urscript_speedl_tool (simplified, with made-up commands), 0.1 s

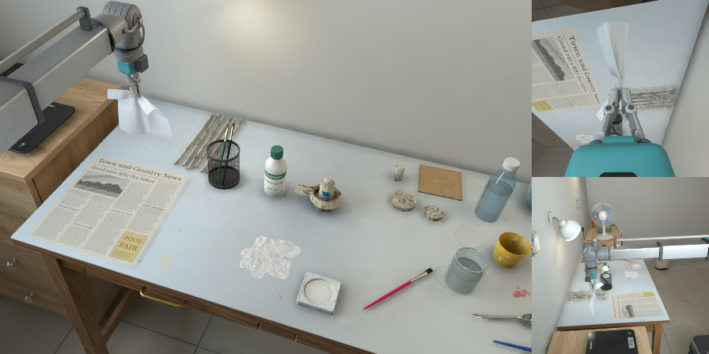R -310 680 1053, 1 100 0, 38 0 92, 2. Camera 843, 2 68 74, 100 -3 0

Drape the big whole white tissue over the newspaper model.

speedl(in_tool([-0.009, -0.020, 0.002, -0.13, 0.01, -0.08]), a=5)
rq_move(235)
